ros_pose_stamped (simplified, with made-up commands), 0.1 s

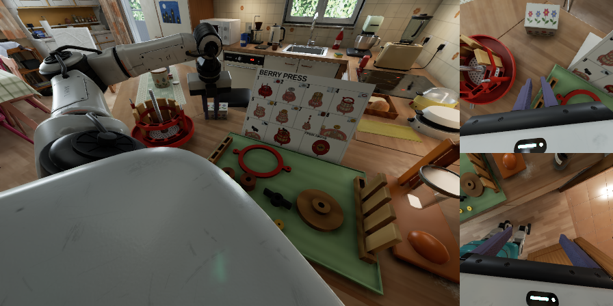R 330 -280 347, 0 0 -100, 0 -100 0, 128. L 343 570 149, 10 28 -95, 94 -34 0, 24. Base. Head 58 44. Camera 114 70 470, 38 61 -69, 85 -53 0
right_pose: {position: {x: 0.3298, y: -0.2801, z: 0.3470}, orientation: {x: 1.000, y: -0.001, z: 0.001, w: 0.000}}
right_gripper: {position: 0.1280}
left_pose: {position: {x: 0.3434, y: 0.5705, z: 0.1491}, orientation: {x: -0.808, y: -0.569, z: -0.122, w: 0.087}}
left_gripper: {position: 0.0240}
base: {forward: 0.0000, left: 0.0000, turn_left: 0.000}
head: {pan: 1.010, tilt: 0.768}

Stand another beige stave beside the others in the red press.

right_pose: {position: {x: 0.3296, y: -0.2804, z: 0.3470}, orientation: {x: 1.000, y: -0.001, z: 0.001, w: 0.000}}
left_pose: {position: {x: 0.3744, y: 0.5266, z: 0.1443}, orientation: {x: -0.830, y: -0.542, z: -0.111, w: 0.072}}
head: {pan: 1.008, tilt: 0.768}
